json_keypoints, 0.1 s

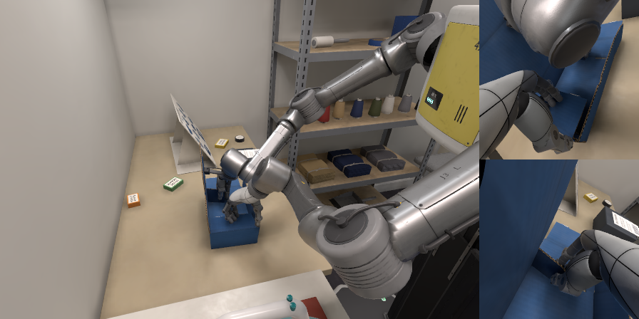R 693 -205 34, 14 13 -98, 19 -98 -10, 0, tips 18 44 133, 23 58 135, 4 55 135, -11 47 129. L 579 -25 92, -11 3 -99, -91 40 12, 65, tips 12 -9 134, 25 -92 135, 6 -90 134, -12 -92 131. Base. Camera 543 615 700, 8 -86 -51, -100 -8 0
{"right": {"points": [675.9, -220.5, 151.6, 691.1, -194.9, 34.9, 694.9, -214.4, 32.8], "thumb": [17.5, 43.8, 133.1], "index": [23.2, 57.5, 134.7], "middle": [3.5, 55.3, 134.6], "ring": [-10.9, 46.9, 128.7]}, "left": {"points": [592.0, -28.8, 211.6, 539.9, -8.1, 97.3, 617.3, -42.1, 87.5], "thumb": [11.9, -9.5, 133.7], "index": [24.9, -91.7, 135.3], "middle": [6.1, -90.0, 134.3], "ring": [-11.5, -92.3, 131.4]}, "base": [0.0, 0.0, 0.000]}

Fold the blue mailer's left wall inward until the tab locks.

{"right": {"points": [674.7, -221.1, 143.5, 688.4, -195.3, 26.6, 692.2, -214.8, 24.5], "thumb": [23.5, 78.8, 114.1], "index": [20.0, 35.1, 123.4], "middle": [5.6, 41.1, 126.4], "ring": [-10.8, 47.2, 128.2]}, "left": {"points": [595.1, -28.2, 207.4, 543.1, 3.4, 94.6, 618.4, -44.8, 82.5], "thumb": [12.1, -8.6, 133.7], "index": [24.9, -92.3, 135.3], "middle": [7.1, -98.0, 135.3], "ring": [-11.5, -94.3, 131.4]}, "base": [0.1, 0.2, 0.000]}
